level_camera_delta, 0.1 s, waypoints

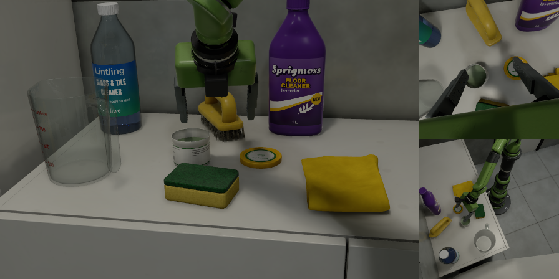R 1 263 771, 0 83 55, 100 0 0, 96. Camera 348, -2 37 93, 100 4 0

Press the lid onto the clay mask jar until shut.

R570525500501506500500
